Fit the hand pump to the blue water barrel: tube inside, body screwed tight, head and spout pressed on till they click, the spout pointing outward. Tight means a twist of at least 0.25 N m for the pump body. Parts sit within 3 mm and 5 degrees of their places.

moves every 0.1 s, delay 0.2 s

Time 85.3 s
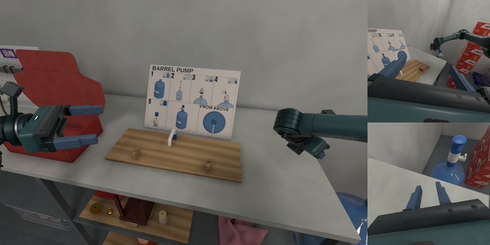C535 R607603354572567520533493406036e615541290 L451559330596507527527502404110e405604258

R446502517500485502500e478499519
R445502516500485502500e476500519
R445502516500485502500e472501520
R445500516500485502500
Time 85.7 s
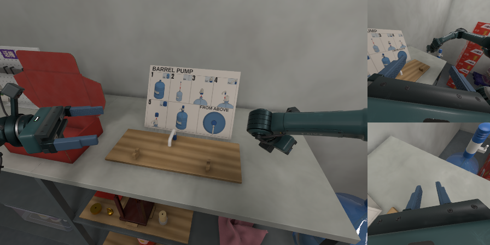C535 R587605361565569533551493414036e605541299 L451560330596507527527502404110e405604258

R445501515501485501500
R445502515501485501500
R444500515501486501500
R444500514502486501500e468501513
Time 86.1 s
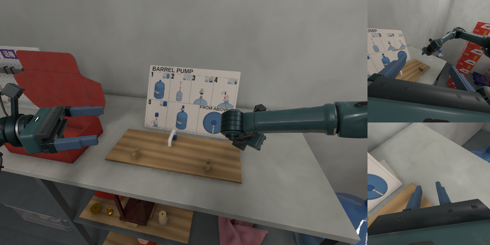C535 R560605369554570548570495429036e593541307 L451560330596507527527502404110e405604258

R444500514502486501500e465499512
R445499514502486501500
R444498513502486501500
R444498513502486501500
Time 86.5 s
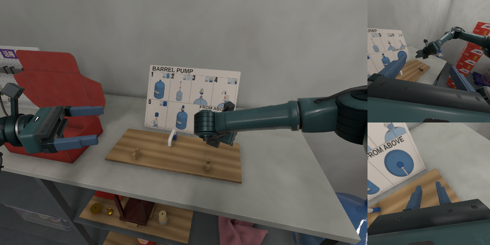C535 R539605374543569558582497443036e578542312 L451560330596507527527502404110e405604258

R444498513502487501500
R444497512502487501500
R444497512502487500500
R448497511502488500500
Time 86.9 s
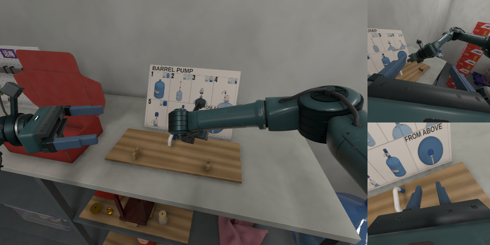C535 R512604381529568568593499462036e563543315 L451560330596507527527502404110e405604258

R455498510502490501500
R469498507502493501500
R483499504501496501500
R494499501
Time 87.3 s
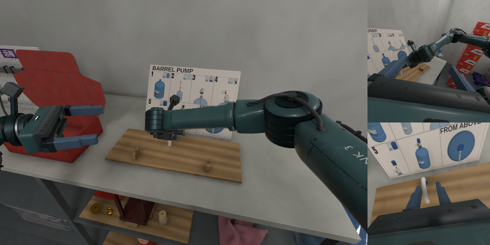C535 R492602385517566573597500477036e548546315 L451560330596507527527502404110e405604258

R499500500
hold
hold
hold
R503507512501501500500
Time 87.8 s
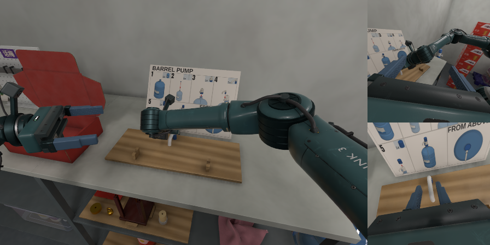C535 R489602386515565574598500480036e545546314 L451560330596507527527502404110e405604258

R505514523502502500500
R505518523
R504517517
R503516513
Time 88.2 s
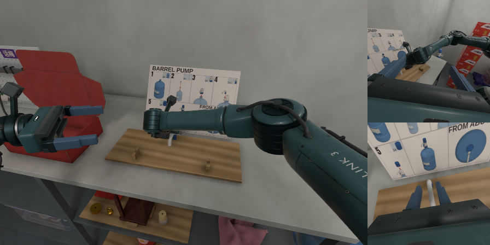C535 R490606392517564575597500478036e543549314 L451560330596507527527502404110e405604258

R503516512
R503516512
R502515511
R501510507
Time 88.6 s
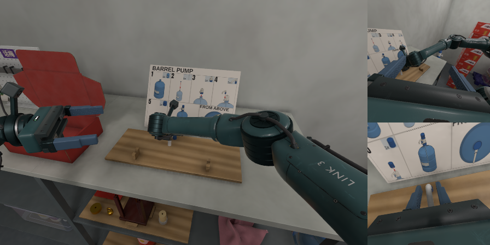C535 R492613398517564575598500478036e539555312 L451560330596507527527502404110e405604258

hold
hold
R500500500500500500464
hold
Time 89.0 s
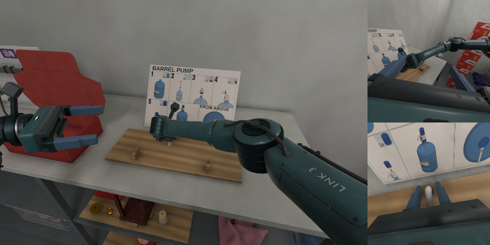C535 R492616400517564575598500478036e536558311 L451560330596507527527502404110e405604258

R500500500
hold
hold
hold
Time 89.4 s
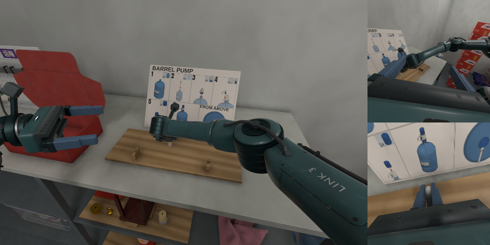C535 R492616400516564575598500478014e536558311 L451560330596507527527502404110e405604258

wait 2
R501487500
R501475500
R502468500
R506469499500499499500e515477505
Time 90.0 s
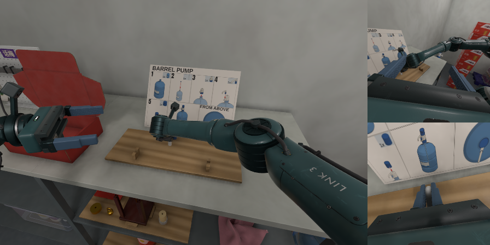C535 R492614400516564575598501478013e537557311 L451560330596507527527502404110e405604258

R519476494498495499500e535475508
R533485488496491500500
R541493485495490500500
R541497485496491500500
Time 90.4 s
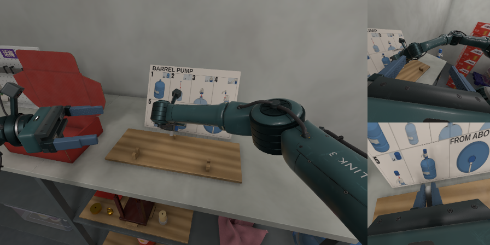C535 R496602399515565575598500481013e545548314 L452560330596507527527502404110e406604258

R534499487497493500500
R526500491498495500500
R516500495499497500500
R509501497499498500500
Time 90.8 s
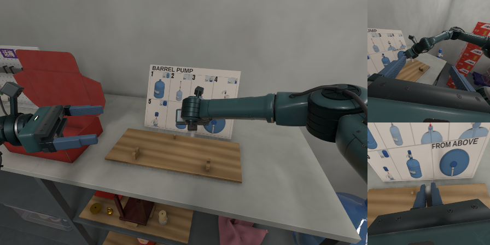C535 R512600393505569573600499494013e569542314 L451559330596507527527502404110e405604258

hold
hold
R500500500
hold
